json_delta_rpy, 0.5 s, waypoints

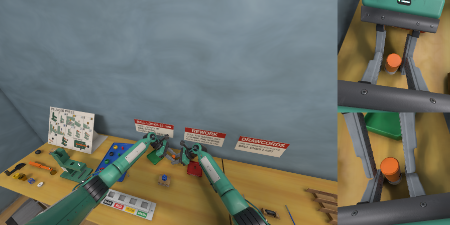R 663 40 16, 5 74 -67, 100 -7 0, 37. L 663 45 50, -7 -74 -67, -100 9 0, 40. Camera 145 11 743, 83 10 -54, 12 -99 0

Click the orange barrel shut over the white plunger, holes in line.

{"right": {"position": {"x": -1.5, "y": -20.1, "z": 25.7}, "rotation": {"roll": -0.2, "pitch": -0.2, "yaw": -0.4}}, "left": {"position": {"x": 2.0, "y": 20.7, "z": 25.2}, "rotation": {"roll": 0.0, "pitch": 0.1, "yaw": -0.1}}}
